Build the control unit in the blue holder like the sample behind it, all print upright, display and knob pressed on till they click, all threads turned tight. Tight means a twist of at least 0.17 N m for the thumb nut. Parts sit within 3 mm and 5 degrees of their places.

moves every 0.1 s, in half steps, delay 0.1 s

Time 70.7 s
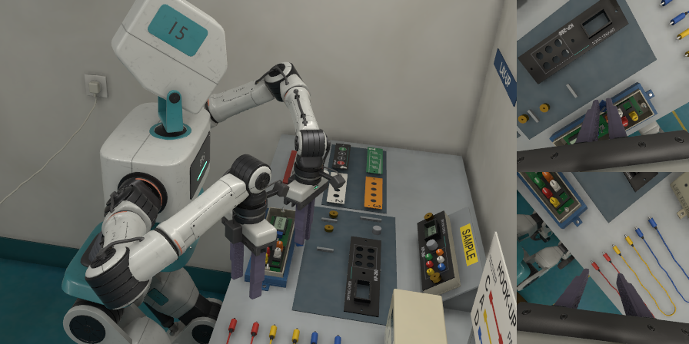C530 R507702492500600500555500417060e453662448 L539715552501600500437500422015e528641627

L429520458500548502500
L459528475498526500500
L486530492e502506491
L500520500
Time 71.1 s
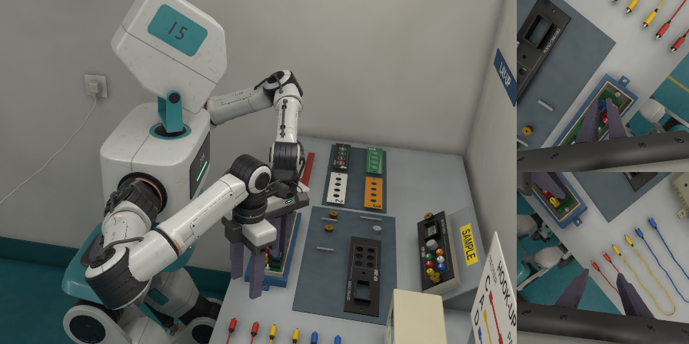C530 R507702492500600500555500417060e453662448 L527720545500600500418500443015e527643619

L502506500500500500500
hold
L500500500
hold
L502504500
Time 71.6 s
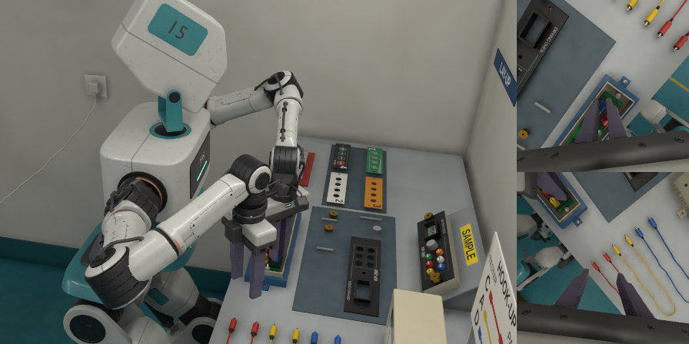C530 R507702492500600500555500417060e453661448 L527722545500600500418500443015e528643619

L502508500
L500510500
L500510500
L500510500
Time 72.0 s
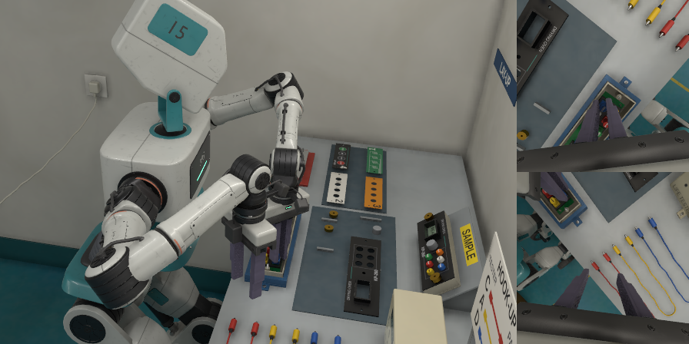C530 R507702492500600500555500417060e453661448 L527724545500600500418500443015e528644619

L500508500
L500506500
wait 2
L500502500500500500510
L500502500500500500505
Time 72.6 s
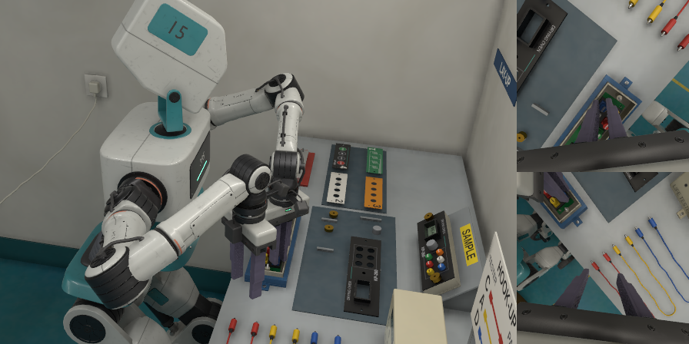C530 R507702492500600500555500417060e453661448 L527725545500600500418500443015e528645619

hold
hold
L500488500
L500470500
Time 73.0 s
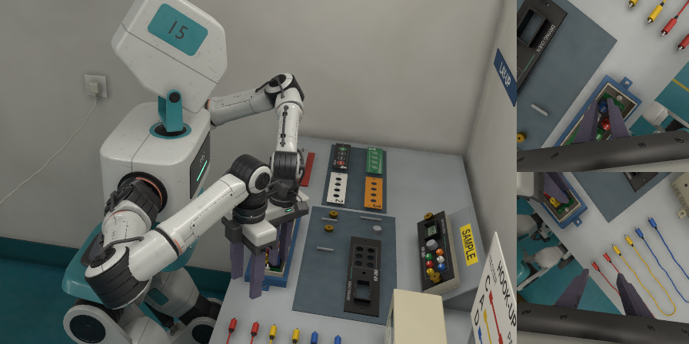C530 R507702492500600500555500417060e453661448 L527725545500600500418500443020e528645619

R507502503500504500494 L502446510
R518504509500510500500 L505422526e489464528
R538508517500524500500 L510426555500500500540e492462556
R560514530500542500500 L517456592e505476591
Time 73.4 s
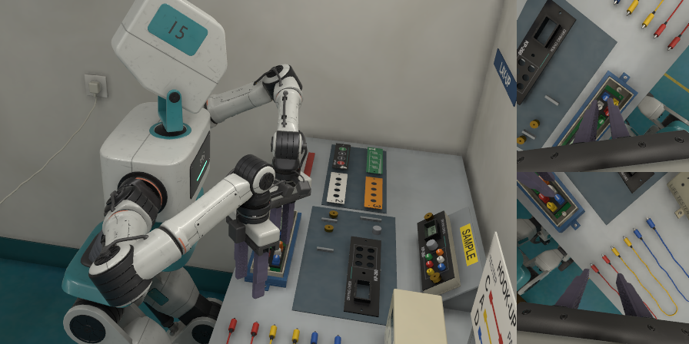C530 R510702494500600500550500414054e454661449 L528712549501600500418500443020e527640622

R578518538500562500500 L521480616e508488612
R589520543500576500500 L522488622e503496617
R591520542500586498500 L520492620e495504615
R591520542500592498500 L521492622e486510614
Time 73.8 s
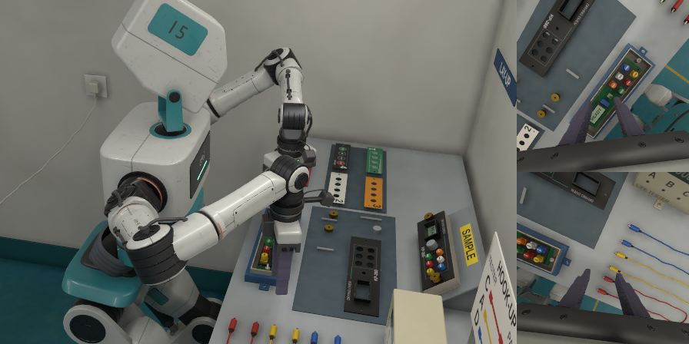C530 R528707502499600500503500400054e469653454 L532707573501600499418500443058e528637646

R591520542500596498500 L523492624e480516611
R589520543500596498500 L522492622e471520609
R589520543500596498500 L522492622e464526604
R589520543500596498500 L522492622e459530597
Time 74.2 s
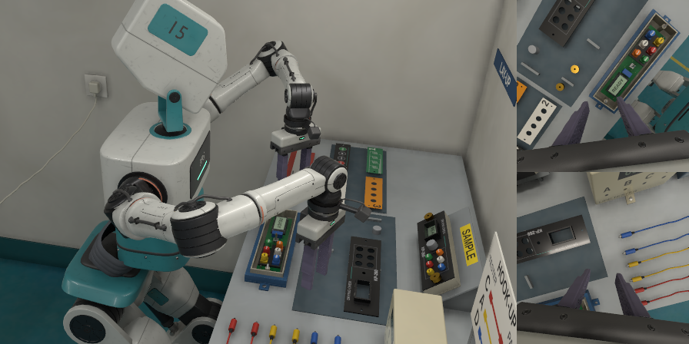C530 R548711511499600500436499423054e486648466 L537705600501600499418500443060e523640672

R591520542500594498500 L523492624e454534592
R593520544499592496500 L523492624e450540584
R589528541499582496500 L522492618e450540572
R576538537502568498500 L520492608e452532558
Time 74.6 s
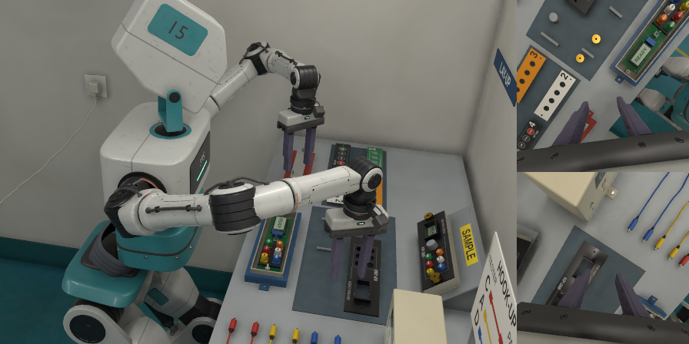C530 R568716521499600499401499483054e501647482 L542703627500600499418500443060e513648693

R553540525502552498500 L516492589
R528536511500532498500 L511496559
R509524502500516498500 L506498531
R502510500 L502500512
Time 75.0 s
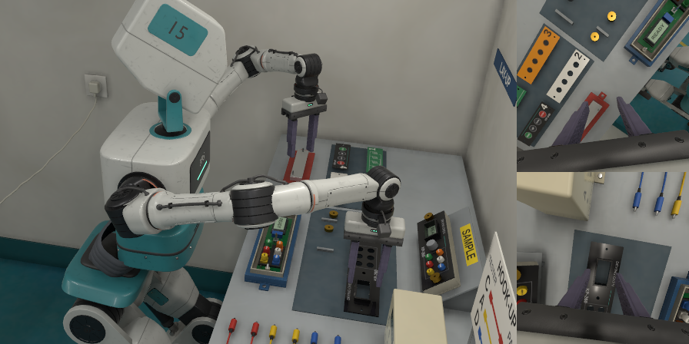C530 R577724525499600500401499517054e510652493 L545702644500600499418500443060e504655703

hold
hold
R500512502506500499500
R501524504510500498500
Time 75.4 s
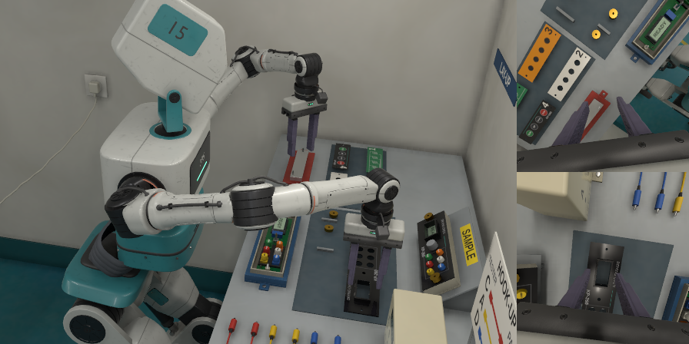C530 R577725525500600500402500518054e510652493 L545702645500600500418500443060e503655704

R498530502508500499500
R498528500504500499477
R500516500
hold
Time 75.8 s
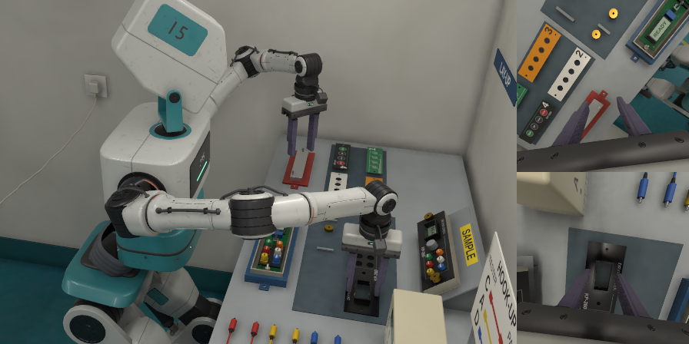C530 R577731526501600505402500518054e509655489 L545702645500600500418500443060e503655704

R500500500
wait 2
R500496500500500500493
R500476500
R499450504500494500500
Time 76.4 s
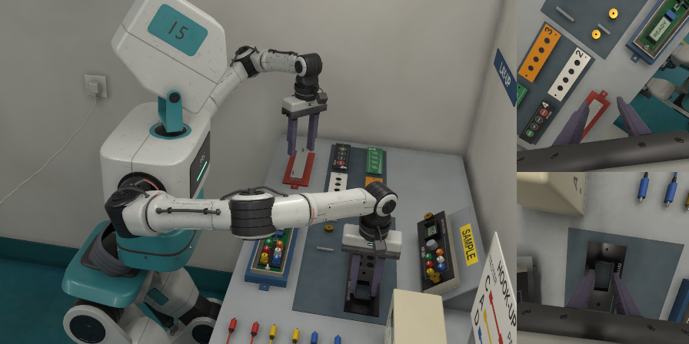C530 R577731525501600505402500518037e509655489 L545702644500600500418500443060e503655704

R485436519498468500500
R468440538498442500500
R455462555500422500500e491474506
R449486564500410500500
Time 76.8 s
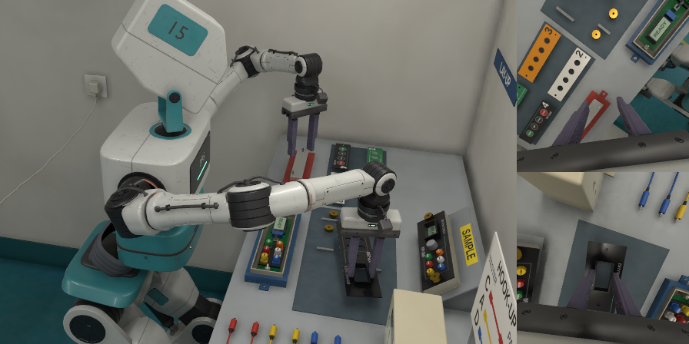C530 R574719530500600504400500495037e508650491 L545702644500600500418500443060e504655704

R447498565498408500500
R450500562498408500500
R454500557500406500500
R455500555500406500500
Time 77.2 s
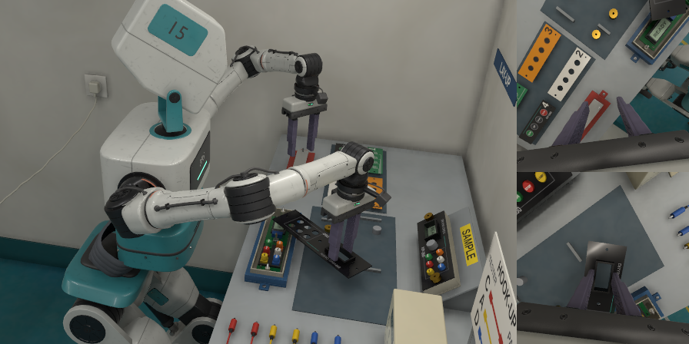C530 R563717544498600502427500432037e508648493 L545702644500600500418500443060e504655704

R455500555500408500500
R458500557500408500500
R458500557502406500500
R456500557502406500500
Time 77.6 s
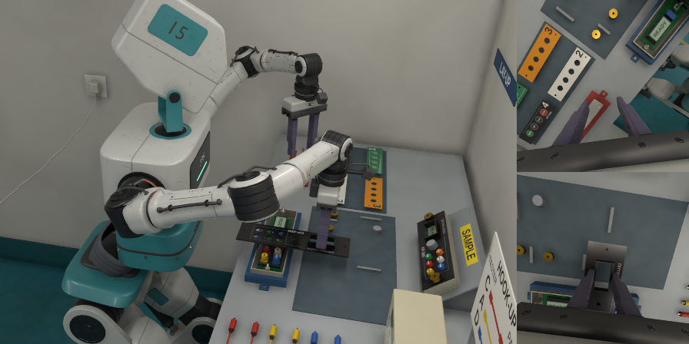C530 R553717556498600499490499400037e510649496 L545702644500600500418500443060e504655704

R456500557502408500500e509500525
R454500559500408500500
R450498562500408500500
R449500564502408500500
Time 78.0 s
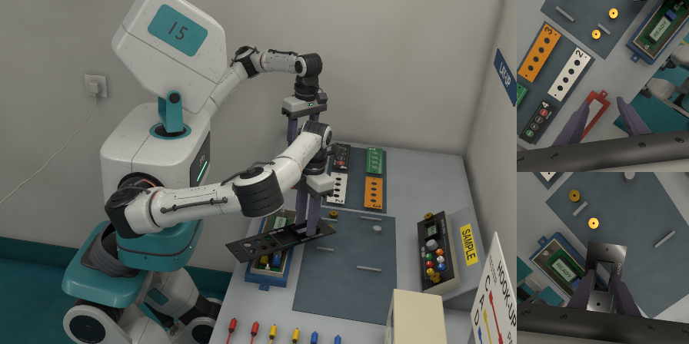C530 R543717569500600499558499419037e512649501 L545702644500600500418500443060e504655704

R449502564502416502500
R452504562502430502500
R466508545500452500500
R482510524500472500500
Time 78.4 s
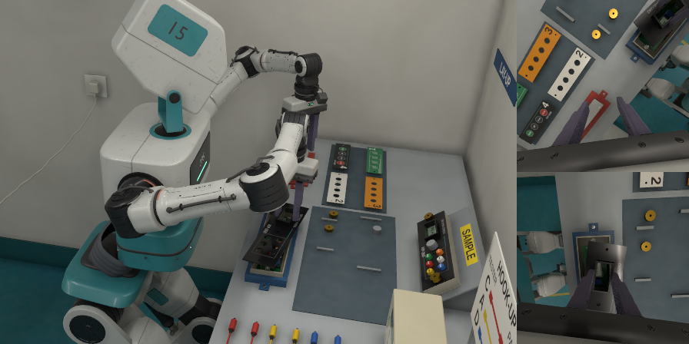C530 R532718583500600500595500469037e515651510 L545702644500600500418500443060e504655704

R494506509500488500500
R498502502
R498500500500500500500
hold
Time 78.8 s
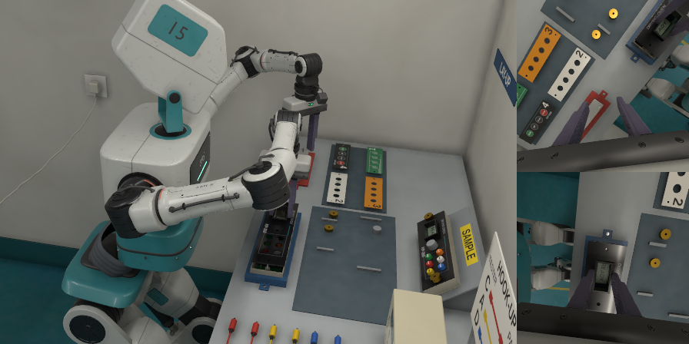C530 R530719586500600500598500482037e516652513 L545702644500600500418500443060e504655704

hold
R500502500
R500506500
R498510500
R498510500
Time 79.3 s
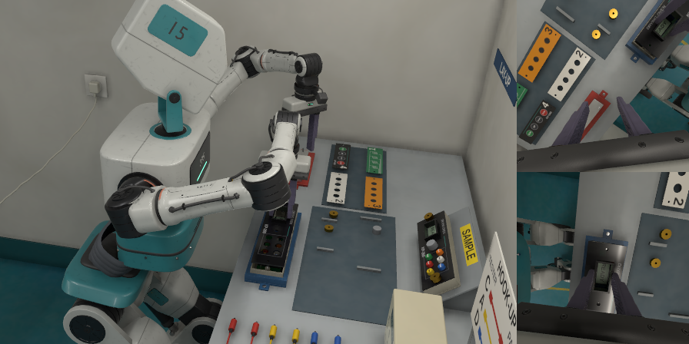C530 R530720586500600500598500482037e516653512 L545702644500600500418500443060e504655704

R500510500
R500508500
R500506500
hold
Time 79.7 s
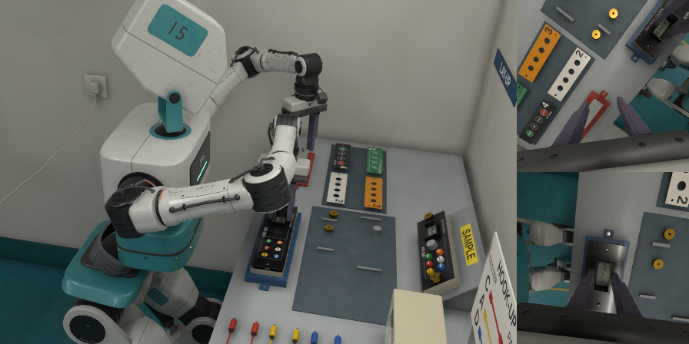C530 R529722586500600500598500482037e516654512 L545702644500600500418500443060e504655704

hold
hold
R500502500
R500506500
R500510500
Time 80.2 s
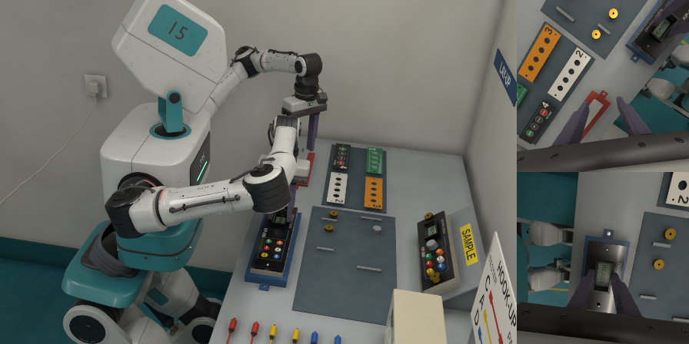C530 R529723587500600500598500482037e516654512 L545702644500600500418500443060e504655704

R500510500
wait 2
R500502500502500500510
R500502500502500500508
hold
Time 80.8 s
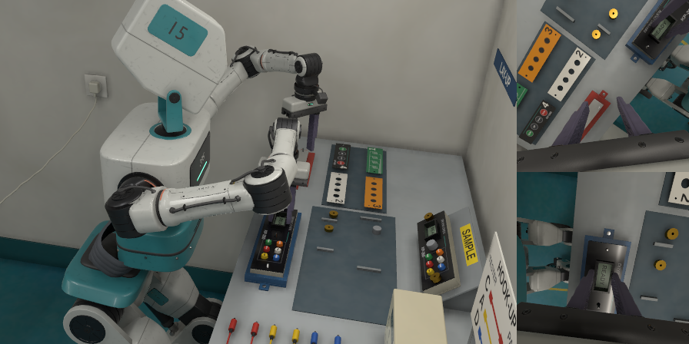C530 R529724586500600500598500482037e517655512 L545702645500600500418500443060e504655704

R500502500500500500500
hold
hold
R500496500 L502500498500500500479
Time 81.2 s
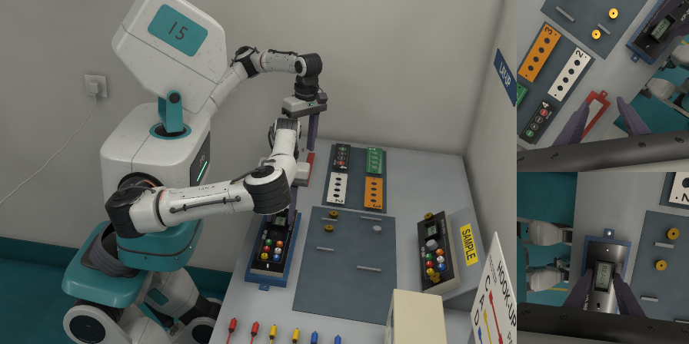C530 R529724586500600500598500482045e517655513 L545702644500600500418500443060e504655704

R500480500 L504502489
R499460496 L509508474500498500500
R498436480 L517514448500494500500
R495426460500500500515 L527522424500492500500
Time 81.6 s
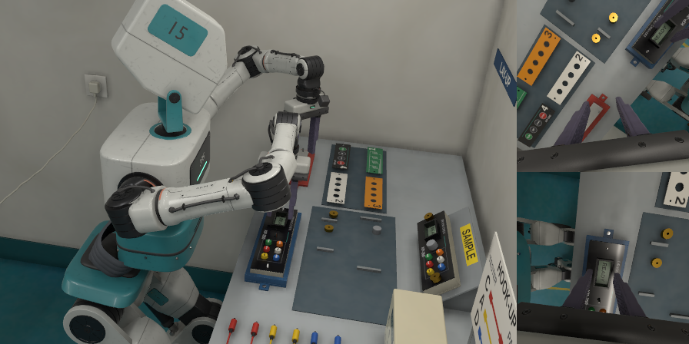C530 R529718586500600500598500482045e516653512 L547703640500600500418500442045e505654702

R489446427 L532528407500490500500e557472435
R481472398 L534530400500488500500
R479488384 L535530394500486500500
R479492384e450506395 L537530393500484498500
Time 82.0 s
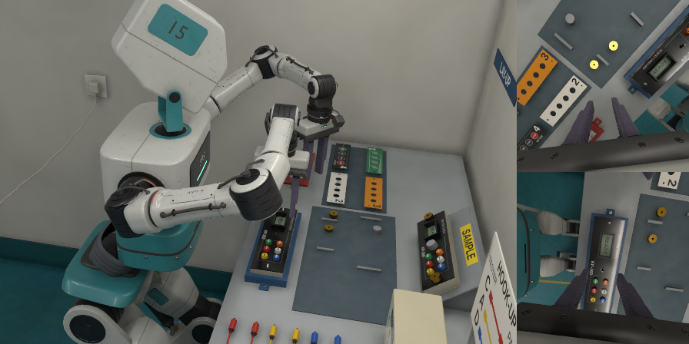C530 R526708568500600500598500482060e511648498 L554709620499600501423500436039e518649688

R481494384 L538530395498484498500
R479492384 L536534398498486498500e542500409
R479492384 L531544413500490498500e534506419
R481492384 L522550433500492498500e527516436
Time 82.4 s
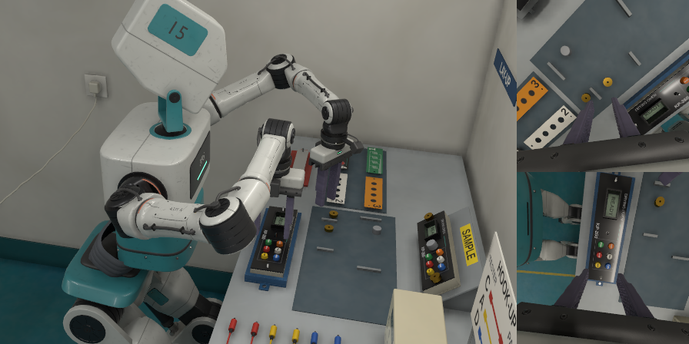C530 R521706542500600501598500482060e498651475 L561717597499600501431500428039e529648667

R481494386 L514546463498494498500e516518467
R479494384 L508534486498496498500
R479492384 L502516498
R481492384
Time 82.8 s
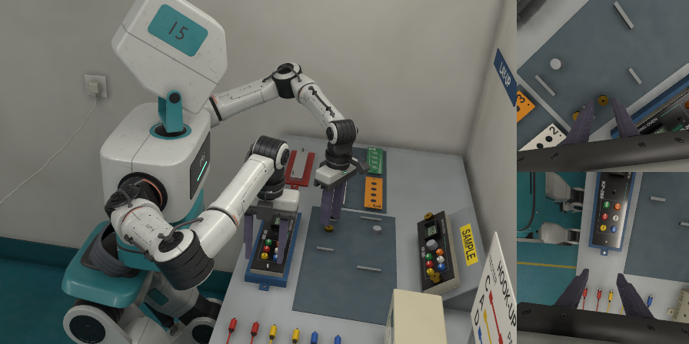C530 R517704517500600501598500482060e480658458 L564725590500600500434500425039e533651658

R481492384
R481492384e422526472
R482494391e429524479
R485494405e445516488
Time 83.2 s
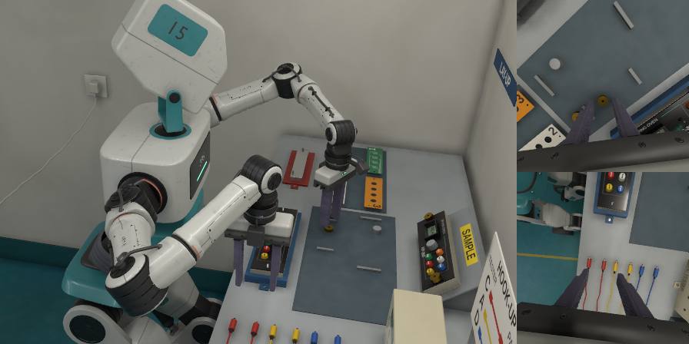C530 R512703492500600501598500482060e461666449 L564725590500600500434500425039e533651658

R490496433e462504495
R495496460e475500496
R498498480e490496500
hold
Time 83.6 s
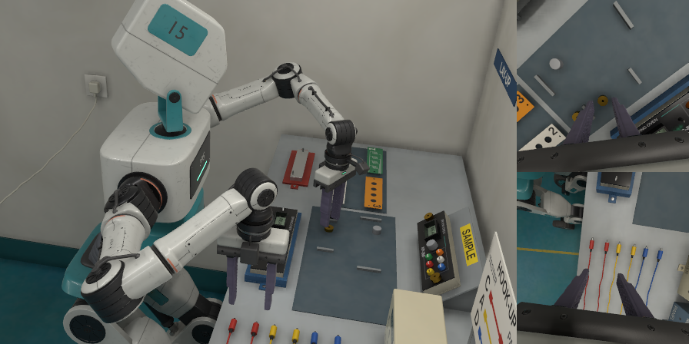C530 R510702479500600501598500482060e451668447 L564725590500600500434500425039e533651658

hold
hold
L502510500500496500500
L502522500
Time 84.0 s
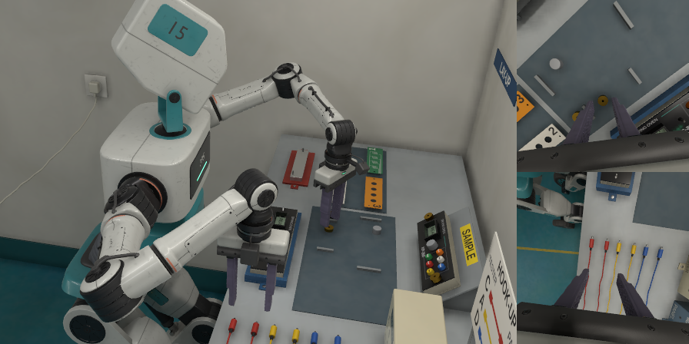C530 R510702479500600500598500482060e451668447 L564726590500600500434500425039e533651658

L500526500500498500500
L500524500500498500482
L500514500
hold
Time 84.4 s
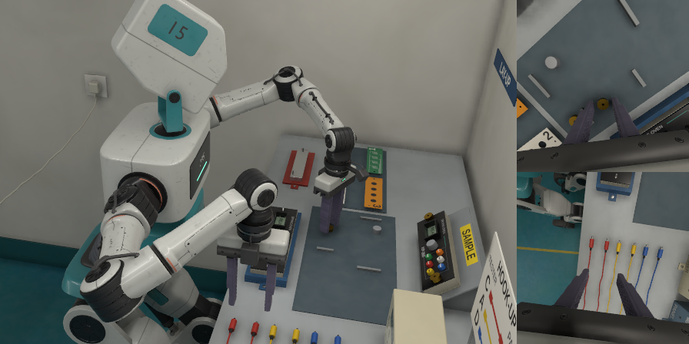C530 R510702479500600500598500482060e451668447 L564731590500600500436500423035e534654658

L500500500
L500496500
L500478500
L499456496
L489438484
